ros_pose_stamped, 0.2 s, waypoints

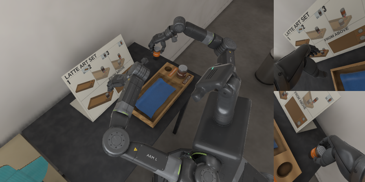R 510 -445 119, 0 -1 -100, 95 31 0, 37, tips 16 21 124, 21 73 125, 4 73 125, -13 68 121, -28 70 109. L 547 -50 151, 0 0 -100, -100 0 0, 80, tips 15 1 124, 21 -94 126, 4 -94 125, -13 -95 122, -28 -96 107. Base. Camera 203 488 959, 26 -55 -79, -90 -44 1
right_pose: {position: {x: 0.5105, y: -0.4447, z: 0.1186}, orientation: {x: 0.589, y: 0.808, z: -0.002, w: 0.004}}
right_gripper: {position: 0.0371}
right_thumb: {thumb_x: 0.0159, thumb_y: 0.0211, thumb_z: 0.1243}
right_index: {index_x: 0.0208, index_y: 0.0735, index_z: 0.1255}
right_middle: {middle_x: 0.0036, middle_y: 0.0729, middle_z: 0.1253}
right_ring: {ring_x: -0.0126, ring_y: 0.0682, ring_z: 0.1213}
right_little: {little_x: -0.0275, little_y: 0.0697, little_z: 0.1092}
left_pose: {position: {x: 0.5473, y: -0.0497, z: 0.1513}, orientation: {x: 0.707, y: -0.707, z: 0.001, w: 0.000}}
left_gripper: {position: 0.0800}
left_thumb: {thumb_x: 0.0150, thumb_y: 0.0007, thumb_z: 0.1244}
left_index: {index_x: 0.0213, index_y: -0.0942, index_z: 0.1257}
left_middle: {middle_x: 0.0036, middle_y: -0.0944, middle_z: 0.1255}
left_ring: {ring_x: -0.0126, ring_y: -0.0950, ring_z: 0.1219}
left_little: {little_x: -0.0276, little_y: -0.0956, little_z: 0.1068}
base: {forward: 0.0000, left: 0.0000, turn_left: 0.000}

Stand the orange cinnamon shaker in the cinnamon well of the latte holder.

right_pose: {position: {x: 0.4627, y: -0.4260, z: 0.1171}, orientation: {x: 0.543, y: 0.840, z: 0.001, w: 0.000}}
right_gripper: {position: 0.0221}
right_thumb: {thumb_x: 0.0171, thumb_y: 0.0369, thumb_z: 0.1212}
right_index: {index_x: 0.0203, index_y: 0.0636, index_z: 0.1236}
right_middle: {middle_x: 0.0042, middle_y: 0.0682, middle_z: 0.1234}
right_ring: {ring_x: -0.0126, ring_y: 0.0688, ring_z: 0.1213}
right_little: {little_x: -0.0274, little_y: 0.0702, little_z: 0.1092}
left_pose: {position: {x: 0.5476, y: -0.0498, z: 0.1510}, orientation: {x: 0.707, y: -0.707, z: 0.001, w: 0.000}}
left_thumb: {thumb_x: 0.0151, thumb_y: 0.0005, thumb_z: 0.1244}
left_index: {index_x: 0.0212, index_y: -0.0944, index_z: 0.1257}
left_middle: {middle_x: 0.0037, middle_y: -0.0946, middle_z: 0.1255}
left_ring: {ring_x: -0.0126, ring_y: -0.0952, ring_z: 0.1219}
left_little: {little_x: -0.0275, little_y: -0.0950, little_z: 0.1066}
